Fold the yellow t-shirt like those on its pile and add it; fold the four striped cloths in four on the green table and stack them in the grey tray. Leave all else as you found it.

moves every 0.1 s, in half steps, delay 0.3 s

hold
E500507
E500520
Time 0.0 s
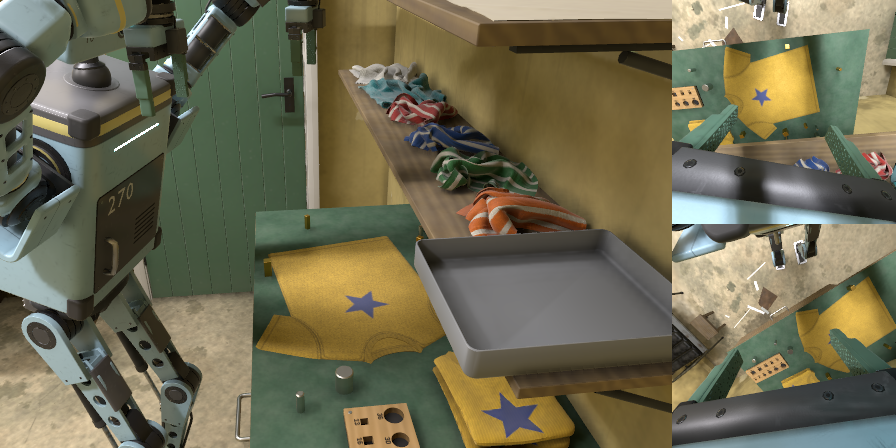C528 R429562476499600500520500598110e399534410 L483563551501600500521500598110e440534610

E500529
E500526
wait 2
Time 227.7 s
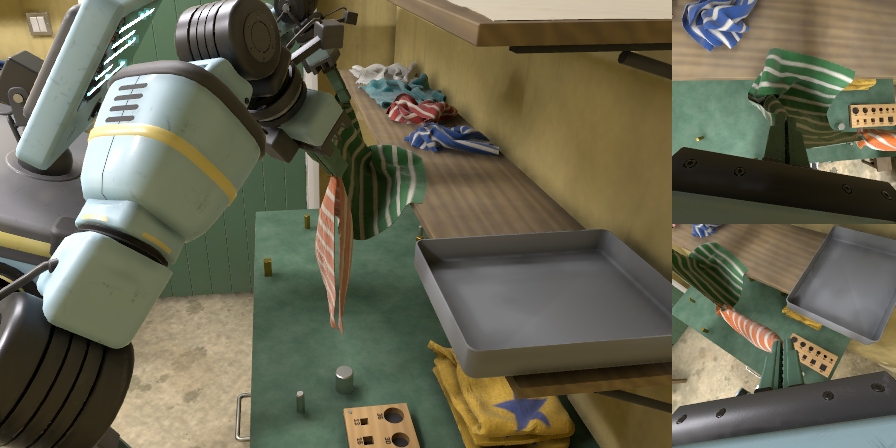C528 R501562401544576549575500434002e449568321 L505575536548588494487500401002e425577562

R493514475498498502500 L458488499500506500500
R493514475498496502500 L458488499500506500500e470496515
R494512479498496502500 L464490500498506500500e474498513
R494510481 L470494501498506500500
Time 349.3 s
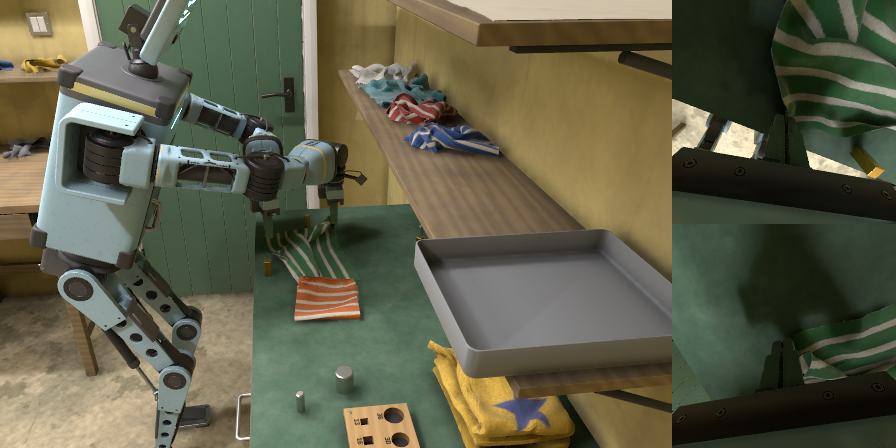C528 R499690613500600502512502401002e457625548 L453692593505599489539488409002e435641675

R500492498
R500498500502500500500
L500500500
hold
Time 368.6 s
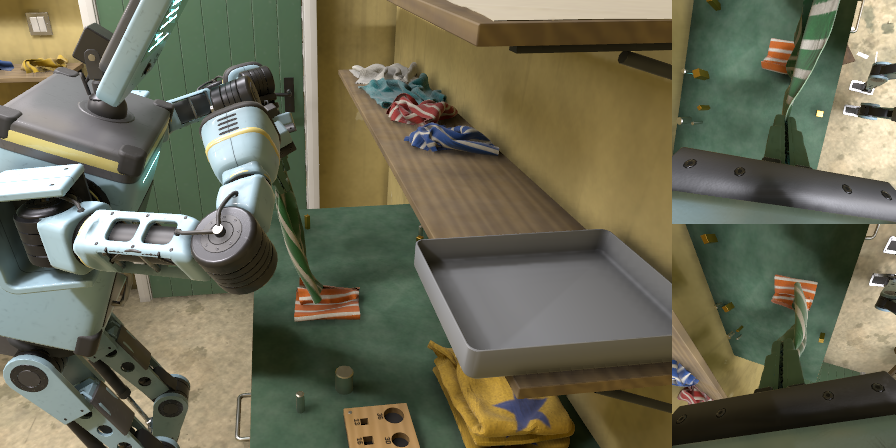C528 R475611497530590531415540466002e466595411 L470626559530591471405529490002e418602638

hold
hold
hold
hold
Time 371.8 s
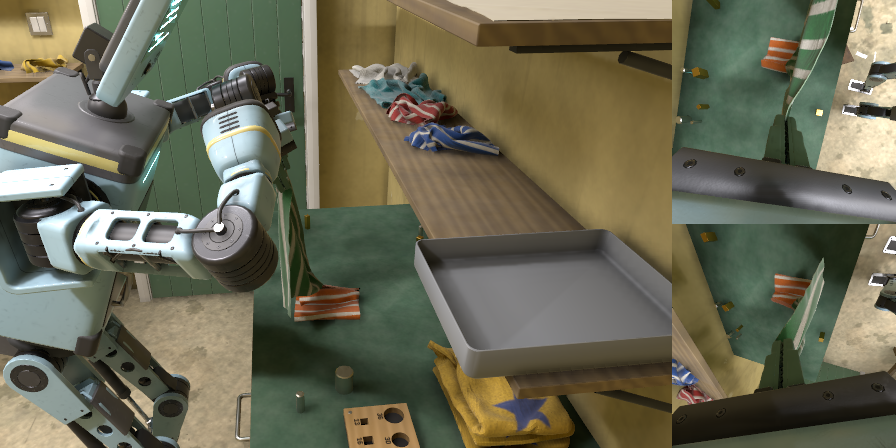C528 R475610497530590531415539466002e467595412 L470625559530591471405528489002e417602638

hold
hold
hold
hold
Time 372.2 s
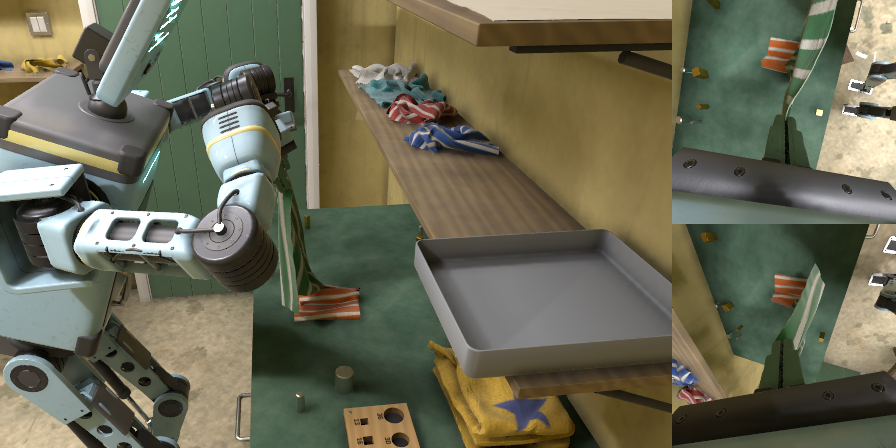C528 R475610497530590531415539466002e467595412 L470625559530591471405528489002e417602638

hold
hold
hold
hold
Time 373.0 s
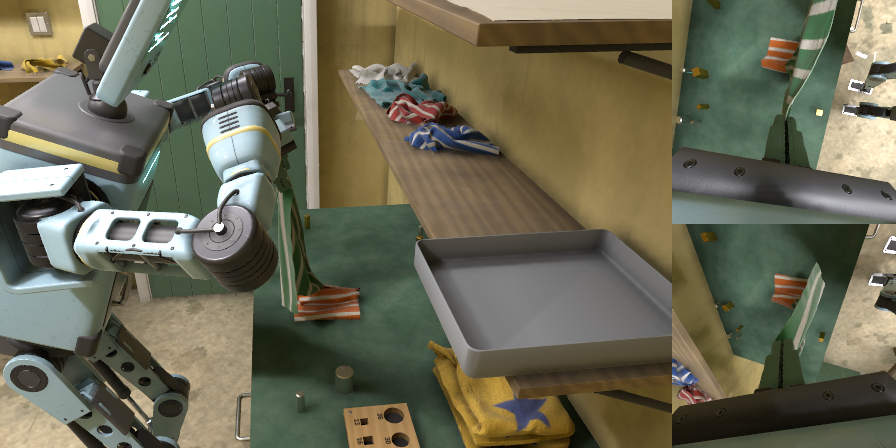C528 R475610497530590531415539466002e467595412 L470625559530591471405528489002e417602638

hold
hold
hold
hold
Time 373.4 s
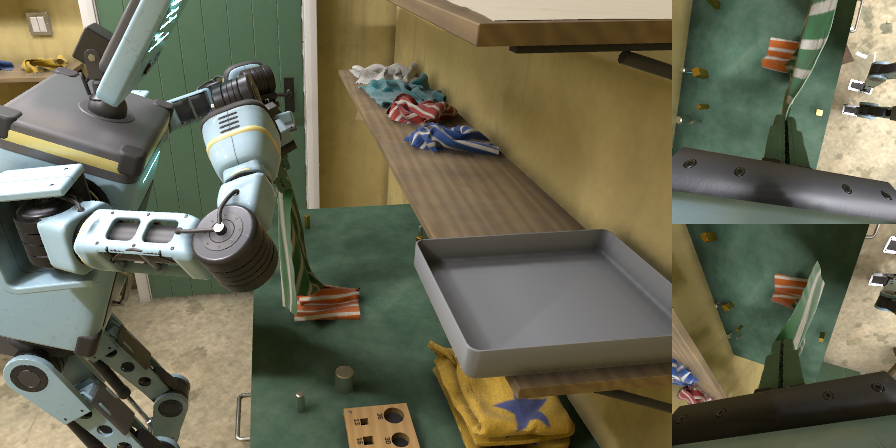C528 R475610497530590531415539466002e467595412 L470625559530591471405528489002e417602638

hold
hold
hold
hold
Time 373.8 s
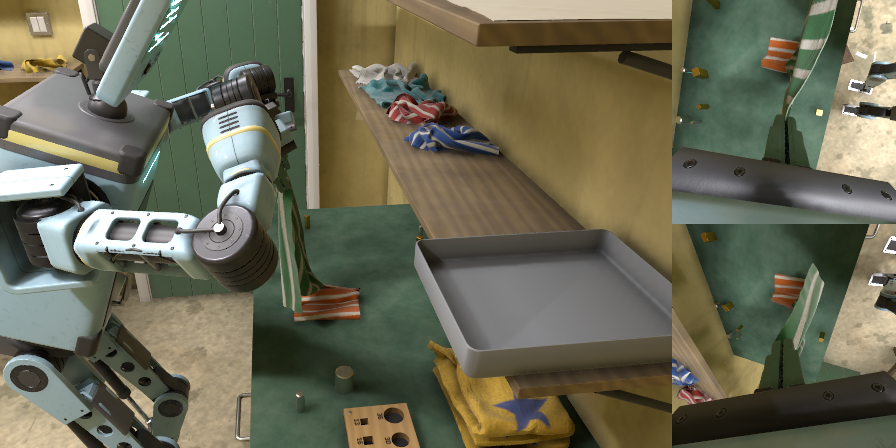C528 R475610497530590531415539466002e467595412 L470625559530591471405528489002e417602638

hold
hold
hold
hold
hold
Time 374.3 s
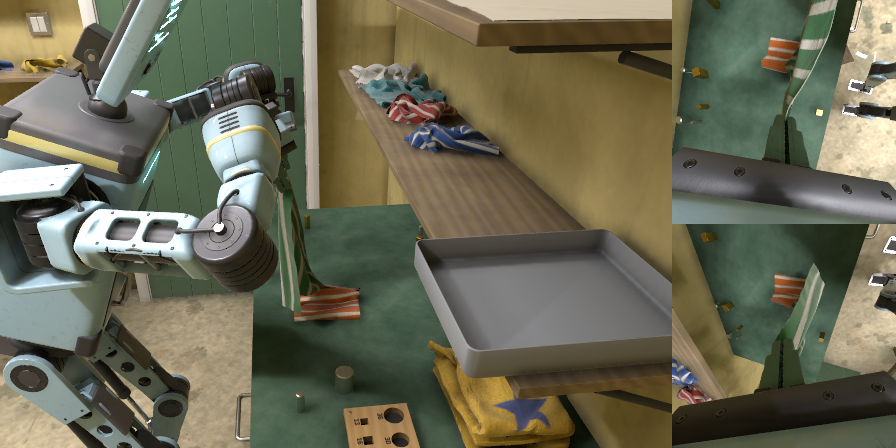C528 R475610497530590531415539466002e467595412 L470625559530591471405528489002e417602638

R502500500
R508500501 L500502500
R514502503500498500500 L500502500498500500500
R522502504 L500504500498498500500
R530504505500496500500 L500504500
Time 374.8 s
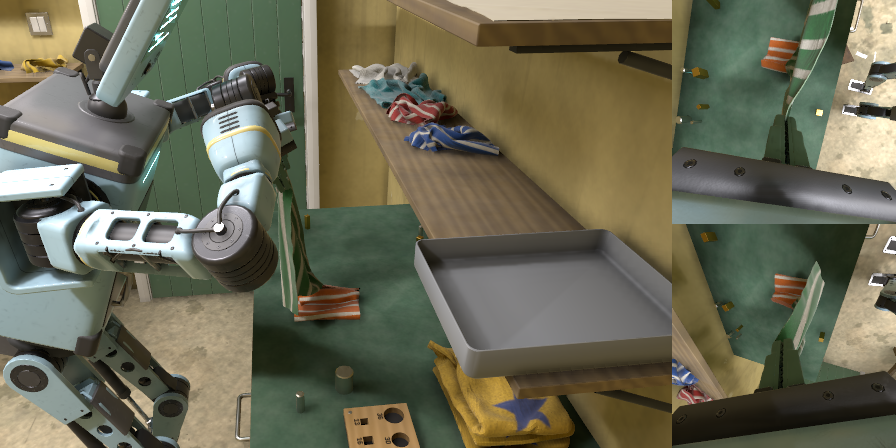C528 R475610497530590531415539466002e467595412 L470625559530591471405528489002e417602638

R537506508500496500500 L500506500500498502500
R541508510500496500500 L500506500498498502500
R543510513500494500500 L498508500498498502500
R545512515500494500500 L498508502498498502500
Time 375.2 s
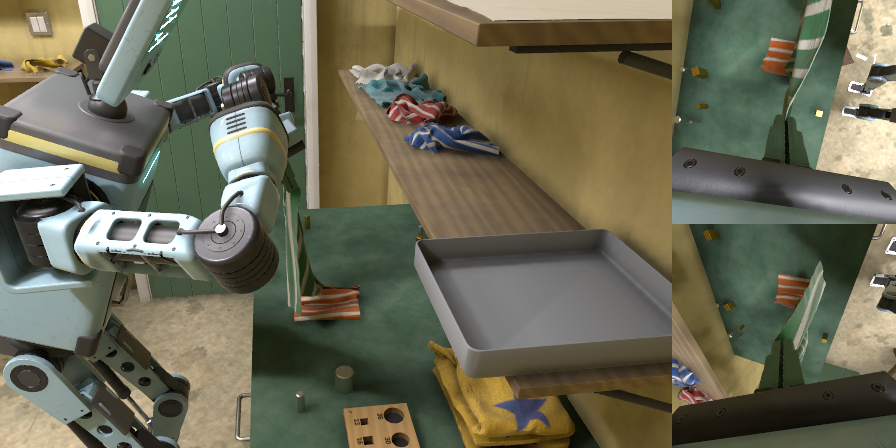C528 R480611498529591531415539464002e467596412 L470626559530591470405528488002e417603639

R543512517500494500500 L500508502498498502500
R541514516502494500500 L500508502498496502500
R541518516502494500500 L498508502498496502500e494496503
R540520518500494500500 L498508500498498504500
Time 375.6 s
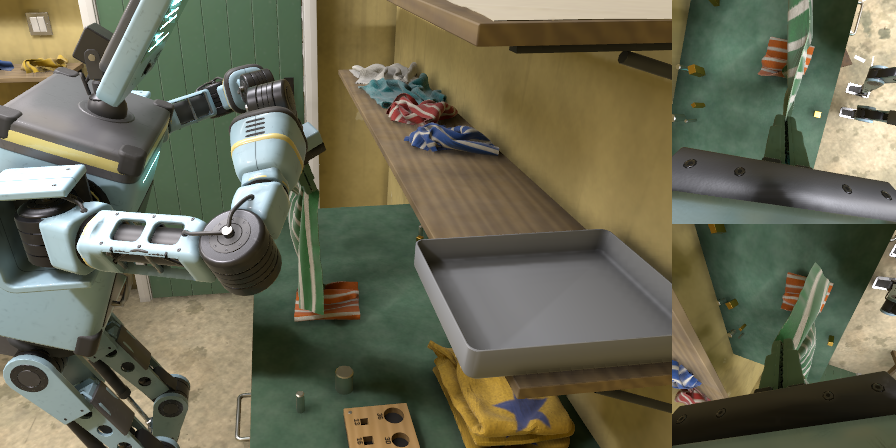C528 R490613501527591532417539461002e468598415 L470628560529591469405526486002e416603639

R538520520500492500500 L498508502498496504500
R536520522500490498500 L498510504496496504500
R532526521500488498500 L496510504496494504500
R528528521498486498500 L496508504496494504500
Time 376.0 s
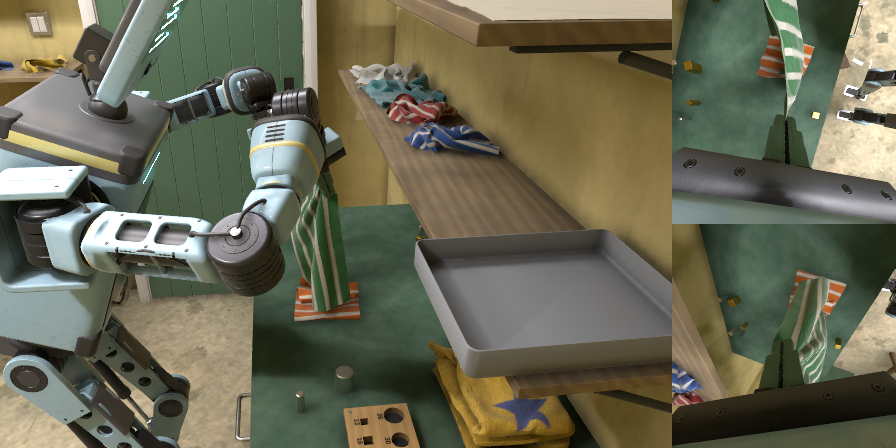C528 R498617505524591534418538457002e469601418 L469630560528591469404524483002e415603640

R528532521498486498500 L495508506498494504500
R526532523498486498500 L495508508497492506500
R522532524500484498500 L495510508497492506500
R517532528500484498500 L495510510495492506500
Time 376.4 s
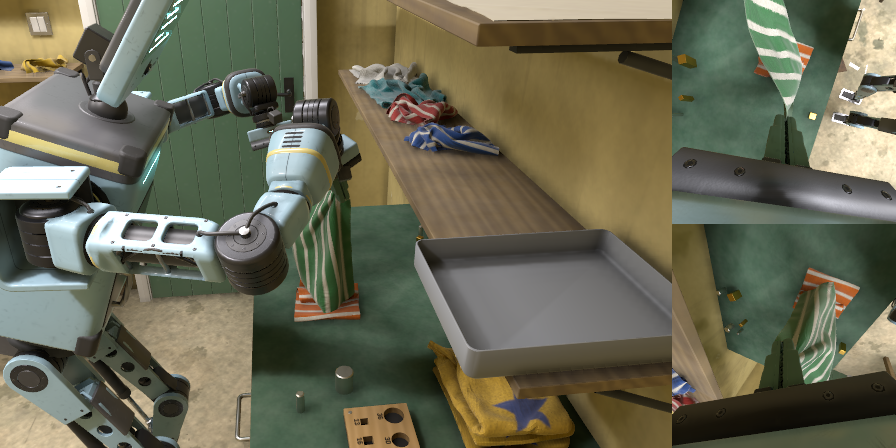C528 R506623509522591536423539450002e470603423 L469632560527590467405521479002e413604641

R510528535500482496500 L493512513495490506500
R504520541500482496500 L492514517493486507500
R499514544502486496500 L492516521493484509500
R495510548502488496500 L492516523493484511500
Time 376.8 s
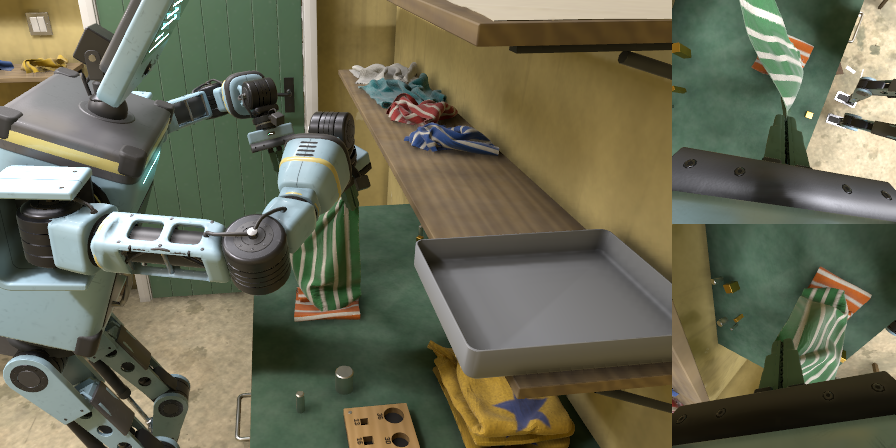C528 R511630515519591538429539441002e471607428 L468634562526591466405517473002e411605642

R495508550504490496500 L491516525495484512500
R495506548504492498500 L491518529495484510500
R493504548504492498500 L491518529495484510500
R493502550504492496500 L491516531495486510500
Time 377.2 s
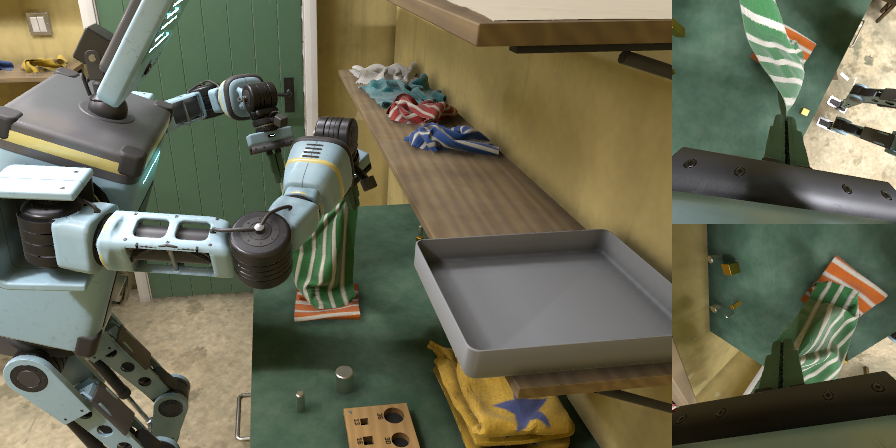C528 R511633524517590541438542434002e472609435 L466637567523591464408509462002e406606644

R493502548502492496500 L491516531495486510500
R493502546502492498500 L491516529495488508500
R496500542504494498500 L493514527495490506500
R496500534502496498500 L494512523497490506500
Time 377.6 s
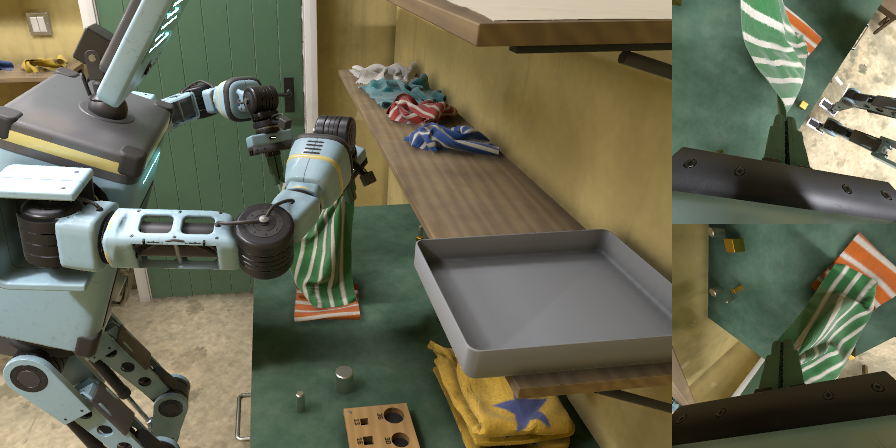C528 R510634535515588545443545431002e472609443 L464641573521591464413500451002e399607646

R497500526502496498500 L496508516498492504500
R498500518 L497506512498496504500
hold
hold
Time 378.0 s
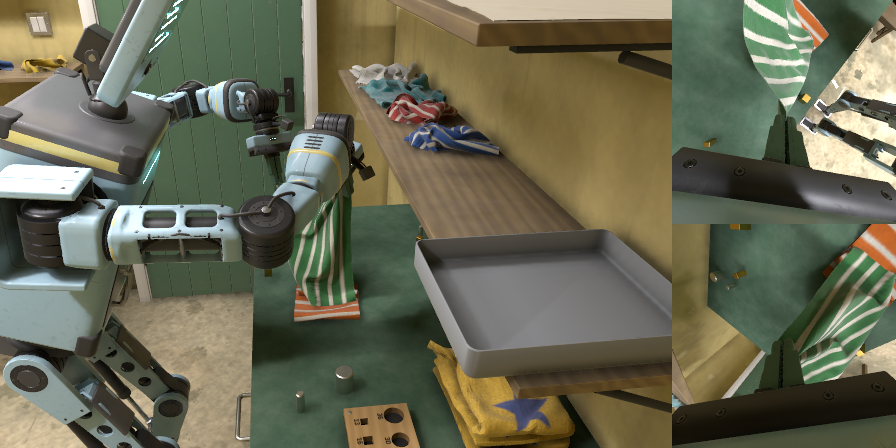C528 R508635544514587547447547430002e472609450 L462644579519591462417494444002e393607648

hold
hold
hold
hold
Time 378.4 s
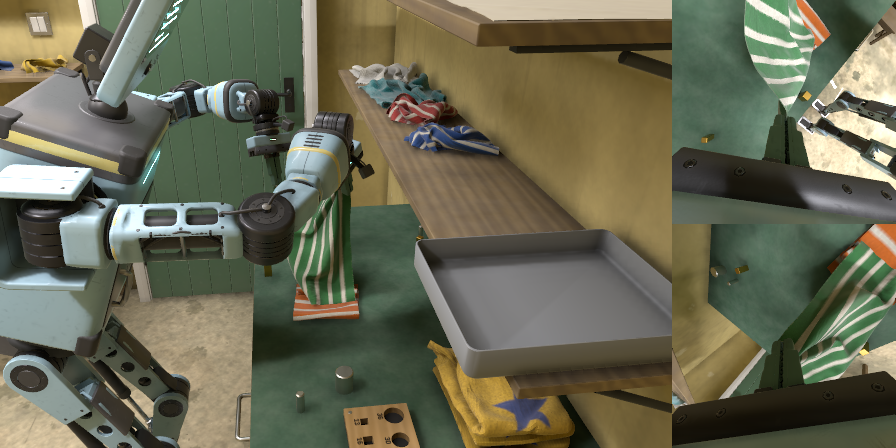C528 R508635547514587548447547429002e471609452 L462645581518590461418492443002e391607648

Re500488498
Re503472494
R500500500500498500500e503466490
R498502500e503466494
Re501462492
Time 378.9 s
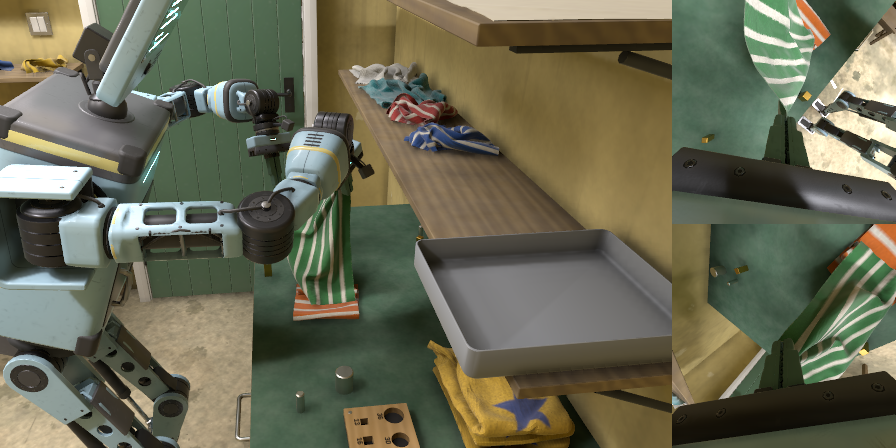C528 R508635547514587548447547429002e471608452 L462645581519590462418493443002e391607648

R500498502e498468496
R499502506e498486502 L500502502500498500500
R497500514500498498500 L500502504500496502500
R496504520502496498500 L497506506500496504500
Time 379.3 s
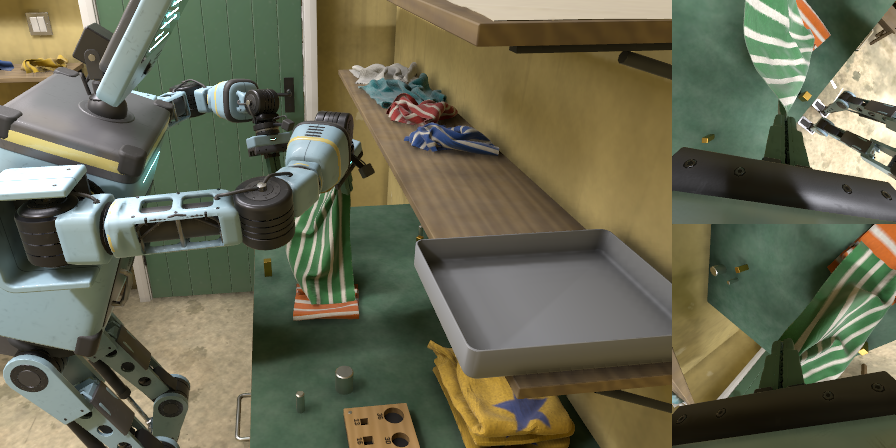C528 R508635547514587548448547429002e472600450 L462645581518590462418492443002e391606648

R495502526502494498500 L497504508500494504500
R493502531502494498500 L497506510498492504500
R492502537504494498500 L497508510498492504500
R494502540504494496500 L497508510498494504500
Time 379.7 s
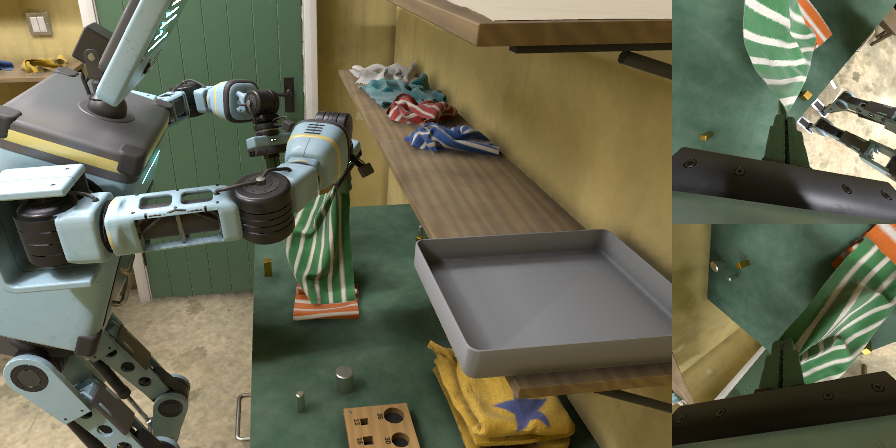C528 R507635550514586549450549429002e471599452 L462645581518591462420491441002e391606648

R494502538502494496500 L497506510500494504500
R492502537502494498500 L497506510500492504500
R492502537504492498500 L497508510498492504500
R492502537504492496500 L497508510497492506500
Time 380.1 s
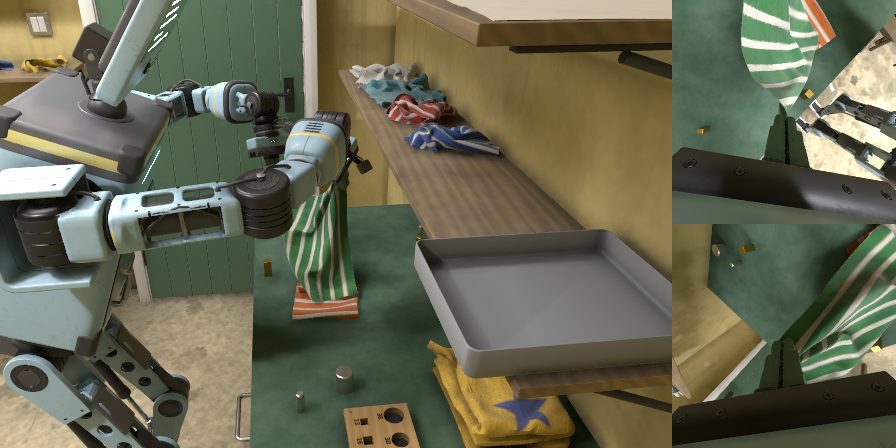C528 R506636558513585551454551427002e470600458 L461647584518591461423488437002e389606648

R494502538502494496500e489494529 L497506510499492506500
R494502538502494496500e488492533 L497506510500492504500
R494502538504494496500 L497506512498492504500
R492504537504494498500 L497506510498492504500
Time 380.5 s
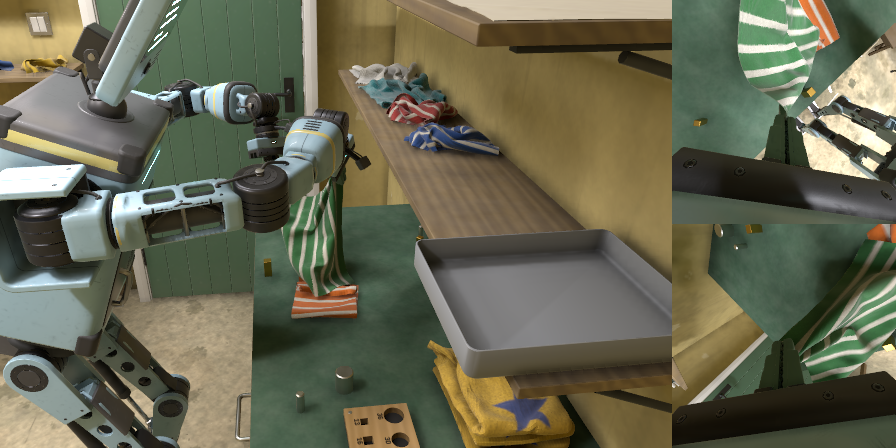C528 R504636566511583554458553426002e468601465 L461649586517591461428484433002e387606649

R492502535502494498500 L497506510498492504500
R493500529502494498500 L497506508500494504500
R496500524502496498500 L497504506500496504500
R498502518502498498500 L500504504500496502500
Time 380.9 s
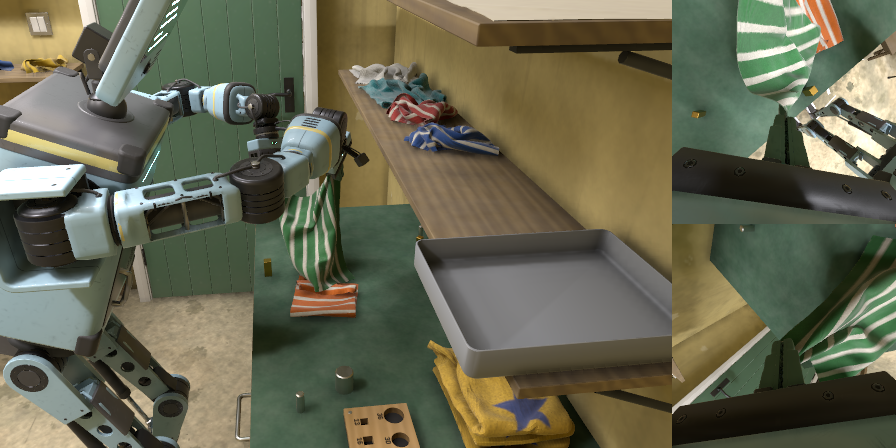C528 R503637575510582557463556426002e466600473 L460650588516591461432482429002e385606649

R499500512502498498500 L500502504
R499500506
hold
hold
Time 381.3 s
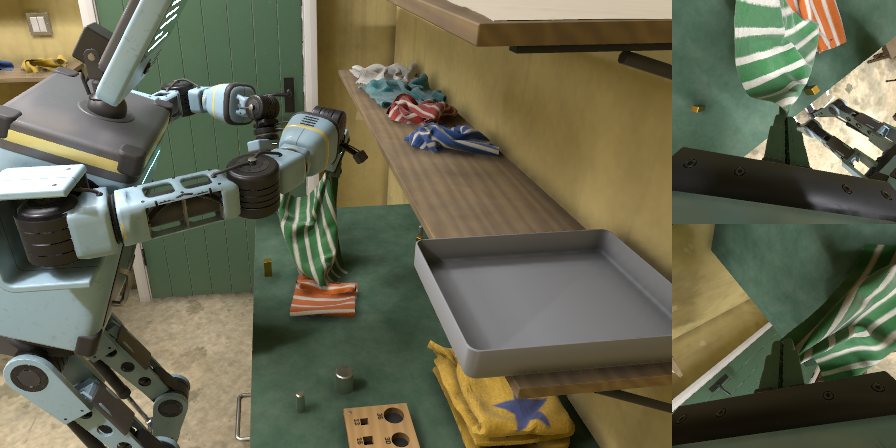C528 R502637579509581558465557426002e463601478 L460651589516591461435480426002e384606649

hold
hold
hold
hold
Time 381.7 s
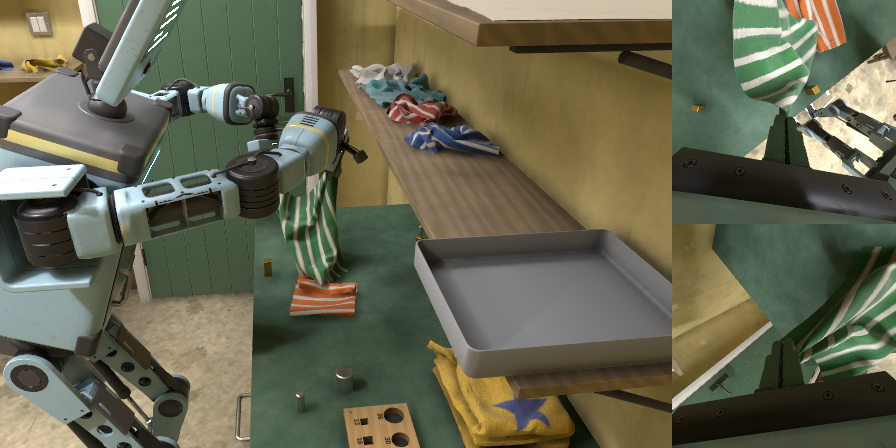C528 R502637580509581558466558426002e463601479 L459651589516591461435480426002e384606649

hold
R500500498 L500500498 B500501500
R501500494 L501500494 B500502500
R501500492 L501500492 B500504500
R501500490 L501500490 B500505500
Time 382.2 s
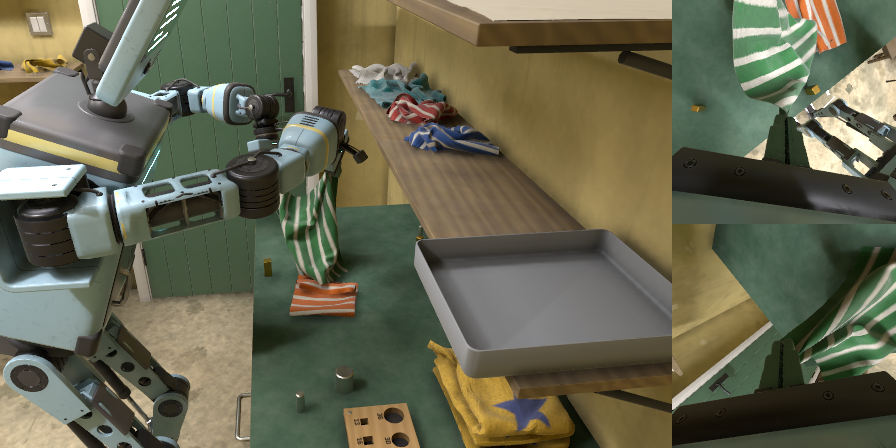C528 R502637580509581558466558426002e463601479 L460651589516591461435480426002e384606649

R501500488 L501500488 B500507500
R502500484 L501500486 B500508500
R502500482 L502500484 B500509500
R502500480 L502500480 B500510500
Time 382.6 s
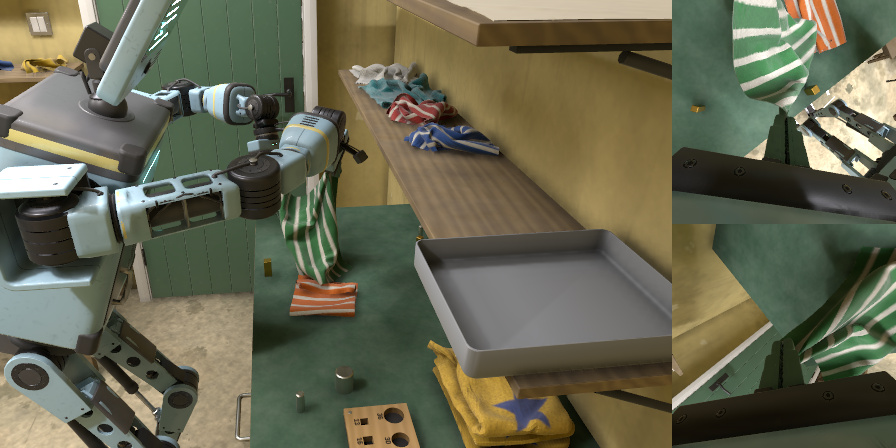C528 R502637580509581558466558426002e464601478 L460651589516591461435480427002e385606650

R502500478 L503500476 B500512500
R503502476 L503500474 B500513500
R501502474 L503500474 B500513500
R503500472 L503500474 B500514500
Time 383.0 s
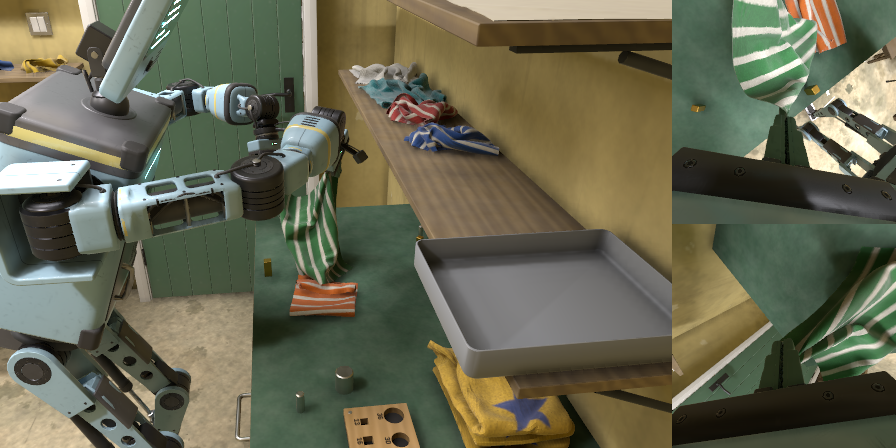C528 R502637580510581558466558426002e465601477 L460651589516591461435480427002e387607654

R503500468 L503500470 B500515500
R503500470 L503500468 B500516500
R503500470498498502500 L503500470 B500516500
R503500468 L503500470e527498493 B500516500
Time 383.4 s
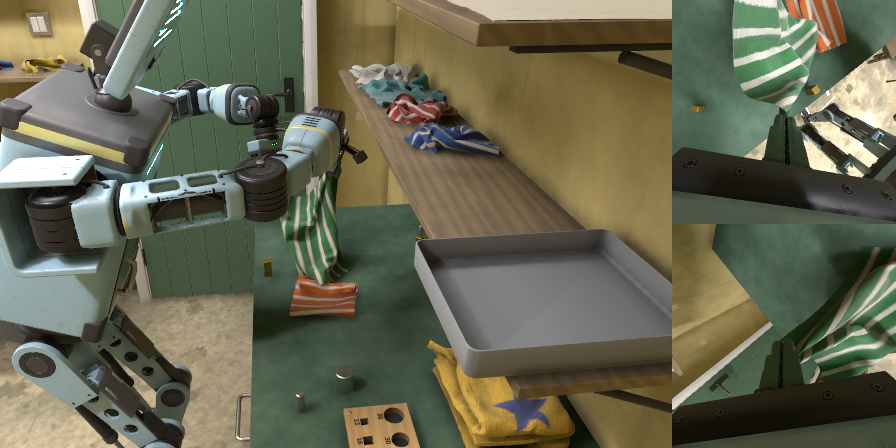C528 R502637580510581558466558426002e467601477 L460651589516591461435480426002e391608659

R503500468500500500500 L503500468 B500516500
R503500468 L504500466 B500516500
R503500468 L504500466 B500516500
R503500468 L503500468 B500516500
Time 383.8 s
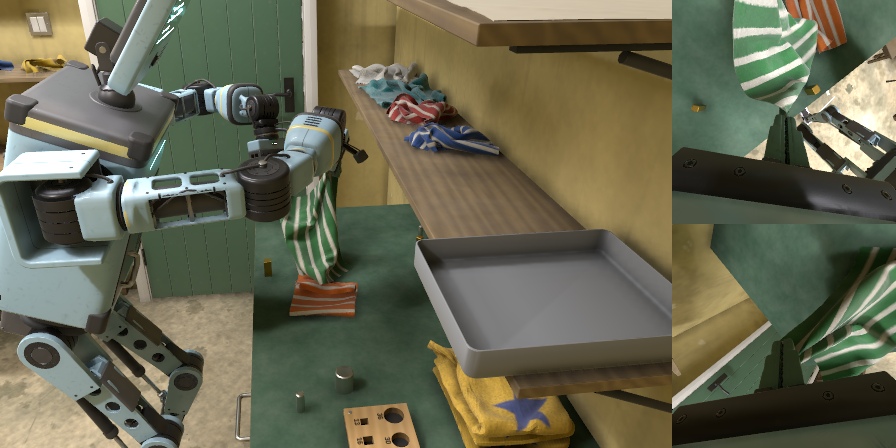C528 R502637580509581558466557425002e468602477 L459651589516591461435480427002e396609664

R503500468 L503500470 B500516500
R503500470 L503500470 B500516500
R503500472 L503500472 B500515500
R501500474 L503500474 B500514500
